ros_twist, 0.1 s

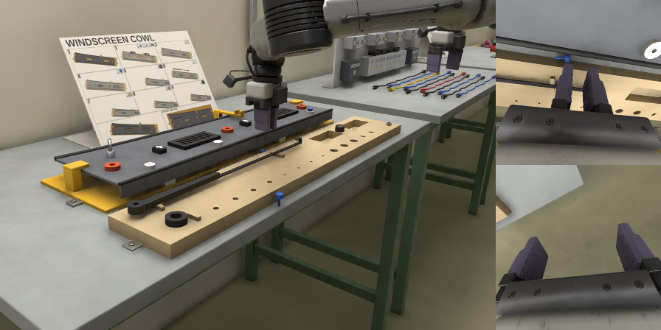R 430 -241 152, 0 0 -100, 0 -100 0, 94. L 480 401 57, 0 0 -100, 25 -97 0, 17. Base. Camera -349 1081 344, 75 -57 -34, -60 -80 2

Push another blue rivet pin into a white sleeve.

right_twist: {linear: {x: 0.000, y: 0.000, z: 0.000}, angular: {x: 0.00, y: 0.00, z: 0.00}}
right_gripper: {position: 0.094}
left_twist: {linear: {x: -0.010, y: 0.019, z: -0.015}, angular: {x: 0.00, y: 0.00, z: 0.00}}
left_gripper: {position: 0.017}
cmd_vel: {linear: {x: 0.000, y: 0.000}, angular: {z: 0.00}}
